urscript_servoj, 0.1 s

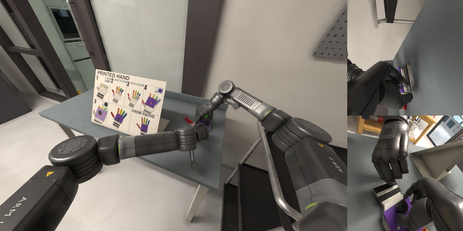R joints 87 48 -73 62 116 -86 -77, 561 -298 36, 0 1 -100, -1 100 1, 23, tips 14 21 124, 15 73 125, 6 43 74, -9 40 64, -21 39 59. L joints 86 -5 -92 85 31 -52 3, 510 -237 24, 72 -1 -69, 0 100 -1, 5, tips 15 -32 125, 15 -62 125, 6 -44 74, -10 -40 66, -21 -40 60. Torso joints 213. Base. Head -14 32. Camera 143 -23 471, 76 -20 -62, -24 -97 3
servoj([1.5120, 0.8334, -1.2793, 1.0907, 2.0270, -1.5015, -1.3416]) # right
rq_move(195) # right
set_thumb([0.014, 0.021, 0.124]) # right
set_index([0.015, 0.073, 0.125]) # right
set_middle([0.006, 0.043, 0.074]) # right
set_ring([-0.009, 0.040, 0.064]) # right
set_little([-0.021, 0.039, 0.059]) # right
servoj([1.4969, -0.0926, -1.6054, 1.4871, 0.5391, -0.9045, 0.0513]) # left
rq_move(241) # left
set_thumb([0.015, -0.032, 0.125]) # left
set_index([0.015, -0.062, 0.125]) # left
set_middle([0.006, -0.044, 0.074]) # left
set_ring([-0.010, -0.040, 0.066]) # left
set_little([-0.021, -0.040, 0.060]) # left
set_torso([0.213])
set_base([0.000, 0.000, 0.0000])
set_head([-0.2402, 0.5513])

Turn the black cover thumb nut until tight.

servoj([1.5145, 0.8318, -1.2812, 1.0872, 2.0232, -1.5058, -1.3437]) # right
set_thumb([0.015, 0.021, 0.124]) # right
set_index([0.016, 0.073, 0.125]) # right
set_ring([-0.010, 0.040, 0.066]) # right
servoj([1.4956, -0.0951, -1.6101, 1.4794, 0.5479, -0.9050, 0.0465]) # left
rq_move(240) # left
set_thumb([0.016, -0.032, 0.125]) # left
set_index([0.015, -0.063, 0.126]) # left
set_middle([0.006, -0.043, 0.074]) # left
